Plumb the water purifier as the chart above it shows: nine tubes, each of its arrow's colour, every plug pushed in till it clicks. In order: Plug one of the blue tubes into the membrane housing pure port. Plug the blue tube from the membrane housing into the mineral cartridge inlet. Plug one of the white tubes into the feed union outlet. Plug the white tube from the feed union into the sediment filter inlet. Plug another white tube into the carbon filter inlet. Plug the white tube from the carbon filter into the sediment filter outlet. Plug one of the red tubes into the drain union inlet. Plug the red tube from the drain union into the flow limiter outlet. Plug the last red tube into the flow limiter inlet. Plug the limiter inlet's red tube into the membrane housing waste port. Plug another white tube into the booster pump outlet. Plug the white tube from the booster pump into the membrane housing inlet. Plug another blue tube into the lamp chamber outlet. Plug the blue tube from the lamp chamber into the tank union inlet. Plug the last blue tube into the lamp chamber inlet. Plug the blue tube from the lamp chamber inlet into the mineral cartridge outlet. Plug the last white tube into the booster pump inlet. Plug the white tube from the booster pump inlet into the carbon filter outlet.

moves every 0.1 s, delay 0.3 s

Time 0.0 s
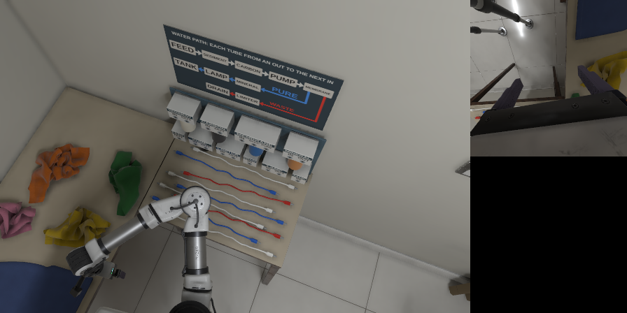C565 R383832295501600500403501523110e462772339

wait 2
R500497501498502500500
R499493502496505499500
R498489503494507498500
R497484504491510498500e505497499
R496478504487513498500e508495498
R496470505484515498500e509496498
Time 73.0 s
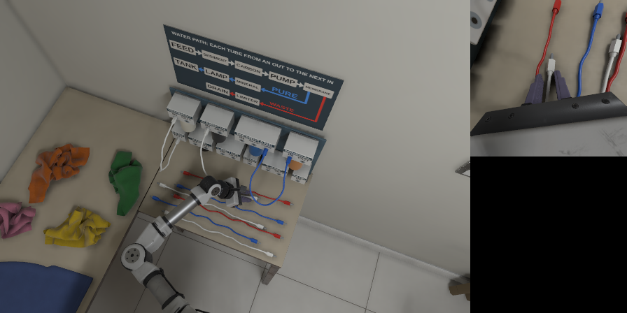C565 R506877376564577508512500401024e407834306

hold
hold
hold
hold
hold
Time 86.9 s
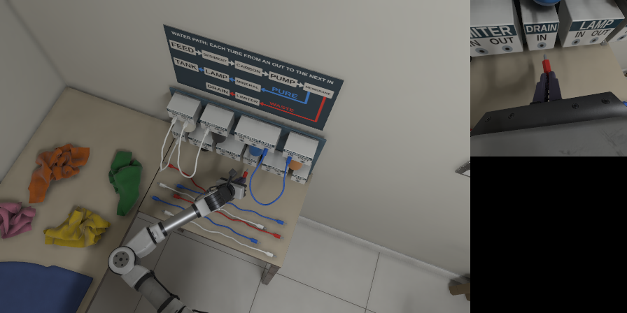C565 R500860391544567560589475463004e402820302

hold
R501500503499501500500
R502500506498501501500
R503500508498501501500
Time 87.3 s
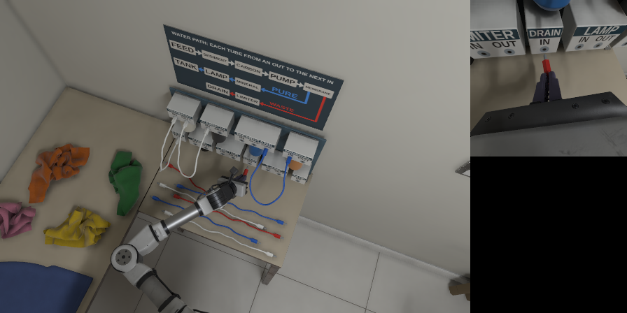C565 R500860392543567561590475465004e402820303

R503500508
R503500509
R504500510
R505500511
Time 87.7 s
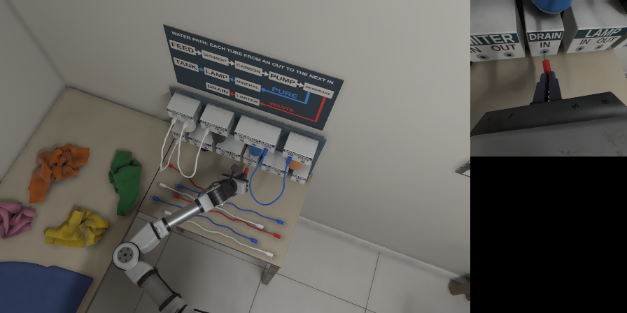C565 R501860394543568559590475464004e404819305

R505500513
R505500513
R505500515
R504501512
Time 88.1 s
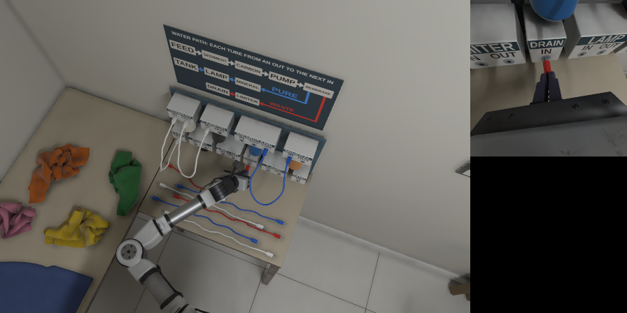C565 R503860398543569558590474464004e407819308

R504501513
hold
R504502512
hold
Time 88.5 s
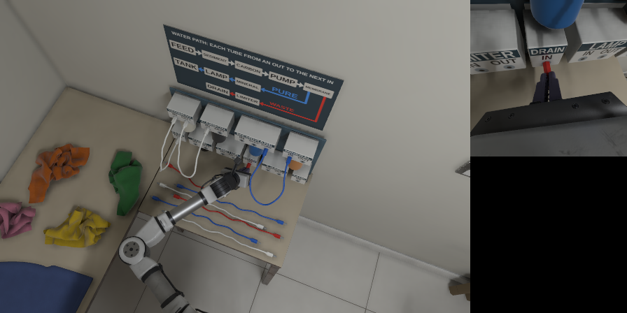C565 R504860400543570557590474464004e408818310

hold
R501502505
R499502499502499499515
R499502498
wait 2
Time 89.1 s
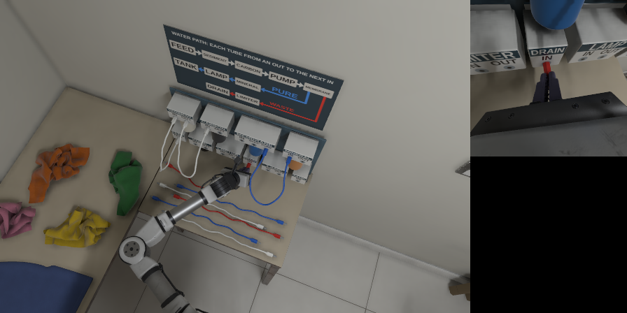C565 R504860399543569558590474464004e408819309

R499500500
R496497498501499500500
R492493495501497500500e493493494
R486486490500494500500
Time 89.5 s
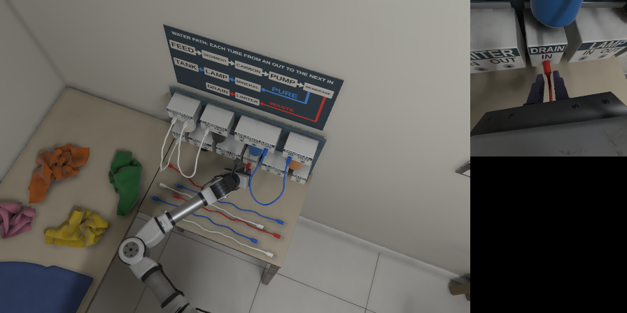C565 R504860399543569558590474464019e408819309

R479480485500490501500
R474477480501486502500
R472477476501483503500
R471481475501482504500
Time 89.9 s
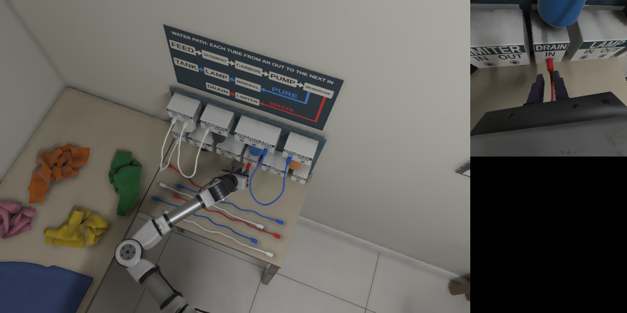C565 R499856396539568562592475470019e403815304

R471484476501482505500
R472488477501482505500
R472490478500482505500e496480490
R472492480499482505500e498479492
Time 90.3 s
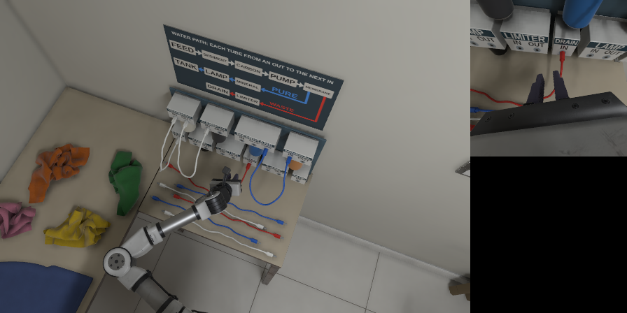C565 R487847386520569570598479493019e398808297

R471493483499482505500
R470494485498482505500
R470495488498482505500
R469498493498482505500
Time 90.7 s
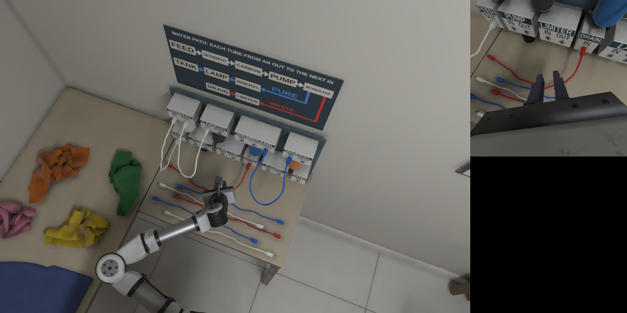C565 R475843377496569572597486518019e397800293

R469500497498482504500
R468503503497481503500
R468506509497481503500
R468512518497482503500
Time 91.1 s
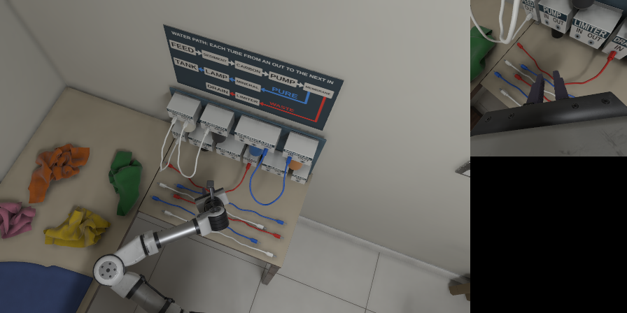C565 R462841373473570567590493543019e397795292

R469518525498482502500
R472524531499484501500
R477528534499486501500
R481532536499488501500
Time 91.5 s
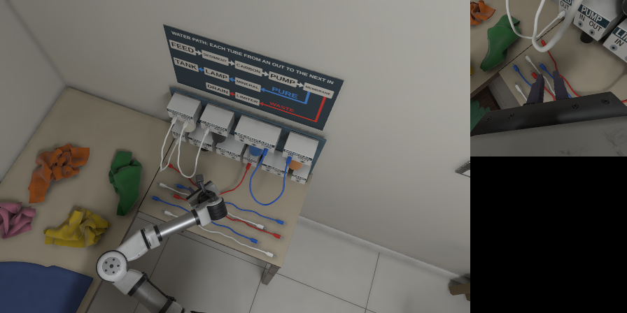C565 R450844377456571556577498564019e400795296

R485534536500490501500
R490531532500492500500
R494526526500494500500
R496519518501496500500
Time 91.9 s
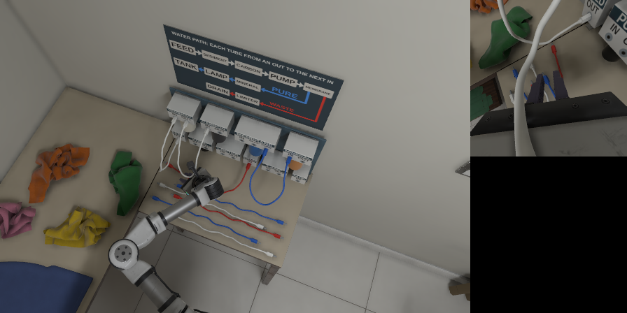C565 R439855391444571543561500579019e406802305

R498512511
R499505506
hold
R501501500500500500500
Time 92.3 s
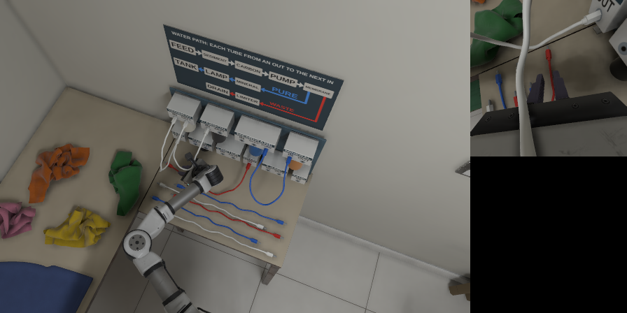C565 R436867402440571537553501585019e413810313

hold
R500500500
hold
hold
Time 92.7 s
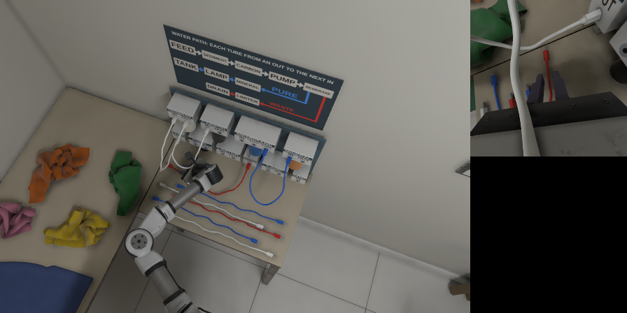C565 R436868403440571537552500585019e413811314

hold
R497502502500501500500
R493504504
R485508507500502500500
R480511511500504500500
R479515511500504500500
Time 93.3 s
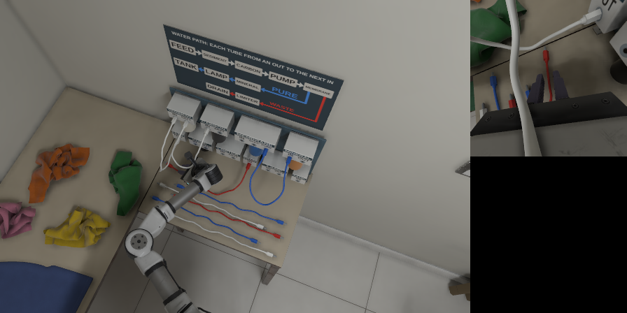C565 R435869404440571537553500585019e413811313

R482516510500504500500
R488514507
R494510503
R499505501
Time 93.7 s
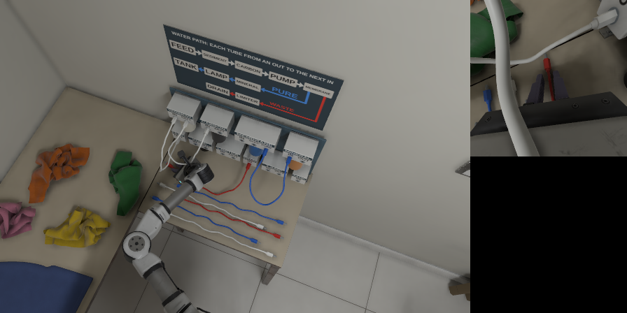C565 R426875408442571540558501582019e410814311

hold
hold
R500501500500500500481
hold
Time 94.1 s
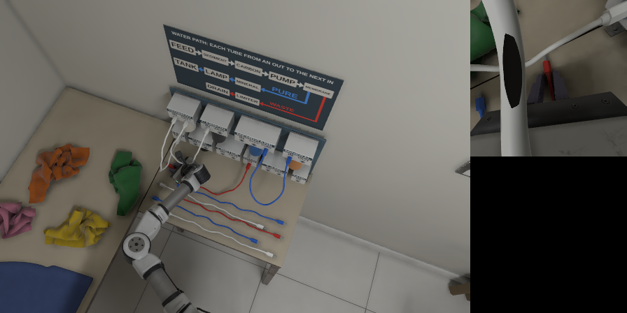C565 R424877409442571541558500581019e410815311

hold
hold
hold
hold
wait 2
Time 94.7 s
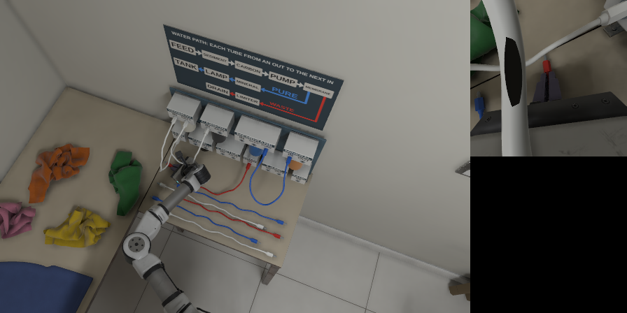C565 R425877409443571541558500581004e410815311

R503498498
R508494495499498500500
R517486492500497500500
R524479488500496500500
R524472481
R522467474500500500500
R517465468500504500500
